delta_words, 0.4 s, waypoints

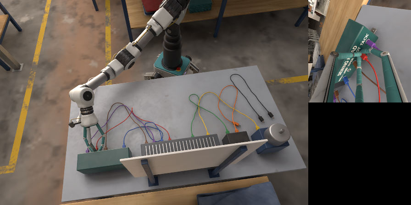R -349 977 268, 10 66 -75, -8 75 65, 3, tips 0 1 193, 11 5 198, -11 4 198. Base. Camera 1039, -5 87 49, 100 6 0

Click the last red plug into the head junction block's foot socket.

R right 1 down 9 near 6 tipaway 0 open 31t500515494i466481482m535482482 B500500500
